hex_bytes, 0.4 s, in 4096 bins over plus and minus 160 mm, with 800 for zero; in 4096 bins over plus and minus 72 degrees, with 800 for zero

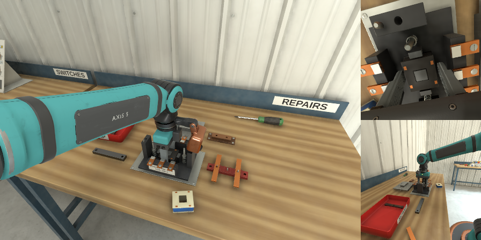R -48 477 459, 0 100 0, 31 0 95, 58. Base. Camera 515, -1 59 81, 100 2 0

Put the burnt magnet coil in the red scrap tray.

801803800803802800E78800800800
